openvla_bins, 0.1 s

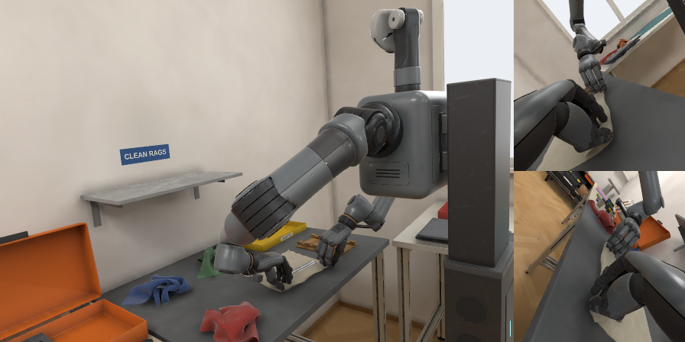R 247 311 1176, -19 97 18, -79 -4 -61, 5, tips 17 36 124, 24 57 125, 6 58 125, -13 55 121. L 81 336 1051, 40 82 40, -64 57 -52, 8, tips 17 -34 124, 25 -60 125, 6 -56 125, -13 -55 121. Base. Camera 502, -8 -99 -13

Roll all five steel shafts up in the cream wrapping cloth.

129 128 128 128 128 128 0 128 130 128 127 127 128 128 127 128 128 126 127 127 128 128 128 128 128 0 128 127 128 128 129 128 128 129 128 127 129 128 128 128 128
